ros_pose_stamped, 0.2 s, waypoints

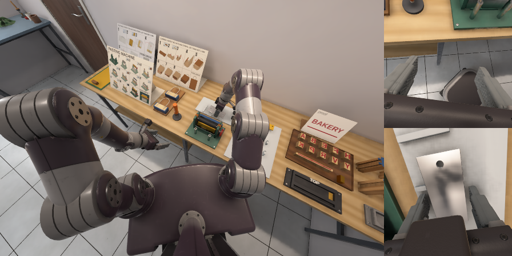R 540 -278 15, 7 10 -99, 78 -63 -1, 68. L 326 110 131, 36 -50 -79, -80 -60 1, 94. Base. Camera 9 -10 748, 50 -7 -86, -15 -99 0
right_pose: {position: {x: 0.5398, y: -0.2779, z: 0.0149}, orientation: {x: -0.901, y: -0.430, z: -0.052, w: 0.033}}
right_gripper: {position: 0.0676}
left_pose: {position: {x: 0.3259, y: 0.1100, z: 0.1308}, orientation: {x: 0.847, y: -0.421, z: 0.288, w: 0.149}}
left_gripper: {position: 0.0940}
base: {forward: 0.0000, left: 0.0000, turn_left: 0.000}

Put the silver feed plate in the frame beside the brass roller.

right_pose: {position: {x: 0.5397, y: -0.2778, z: 0.0151}, orientation: {x: -0.901, y: -0.431, z: -0.053, w: 0.027}}
right_gripper: {position: 0.0506}
left_pose: {position: {x: 0.3260, y: 0.1098, z: 0.1308}, orientation: {x: 0.847, y: -0.421, z: 0.289, w: 0.149}}
base: {forward: 0.0000, left: 0.0001, turn_left: 0.000}
